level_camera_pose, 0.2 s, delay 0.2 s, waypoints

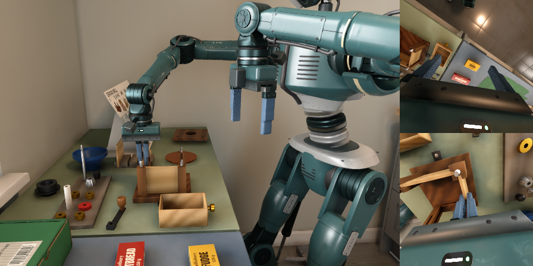R -173 348 887, 1 100 0, -100 1 -7, 5. L 107 162 650, 0 100 0, 40 0 -92, 110. Base. Camera 444, 0 28 96, 100 0 0
R457587472501600500400501493005 L527541413500600500540500408110 B500500500

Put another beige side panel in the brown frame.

R457587472500600499400500495024
